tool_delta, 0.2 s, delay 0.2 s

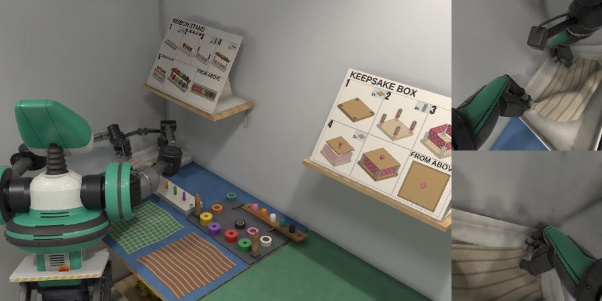R -294 1145 2106, -1 100 -1, -27 1 96, 22, tips 16 28 124, 21 65 126, 4 65 125, -12 66 122, -28 68 109. L -428 1088 1973, 13 98 13, 18 10 -98, 0, tips 14 -46 123, 22 -48 125, 5 -49 125, -13 -47 122, -28 -48 110. Base. Camera 1165, 0 47 88, 100 -1 0

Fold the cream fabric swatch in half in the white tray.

R500499506500500500501t500500500i500500500m499501500r500500500l500500500 L500500500500500500501t506470484i497518492m500509495r500500500l500500500 B500500500
